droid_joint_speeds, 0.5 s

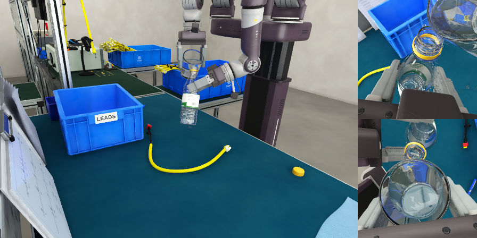R joints -33 57 -8 99 6 29 137, 446 71 246, 2 8 -100, 94 -34 -1, 81. L joints 13 54 46 90 -42 -70 -33, 490 141 172, 75 -48 -46, -65 -65 -38, 58. Torso joints 873. Camera 1021 817 425, -53 -75 -40, -83 56 3

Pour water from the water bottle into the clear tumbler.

[0.00, 0.00, 0.00, 0.00, 0.00, 0.00, 0.00, 0.25, 0.00, 0.00, 0.00, 0.00, 0.00, 0.00, 0.00, 0.53, 0.000]
